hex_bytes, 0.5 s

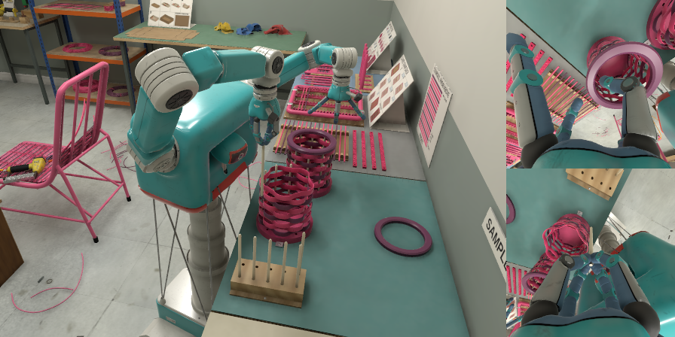R 37 505 922, 1 100 0, -83 1 56, 1, tips 0 -7 123, 7 0 123, 0 8 123, -7 0 123. L 309 599 1272, 0 100 -1, -21 -1 -98, 39, tips 0 26 123, 95 0 110, 0 -26 123, -95 0 109. Base. Camera 880, 1 54 84, 100 -2 0

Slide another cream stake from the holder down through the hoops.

4E69ED79E800800800FFF800800800800800800800800800800800800800800800800800800AF5800800800800800800800800800800800800800800800
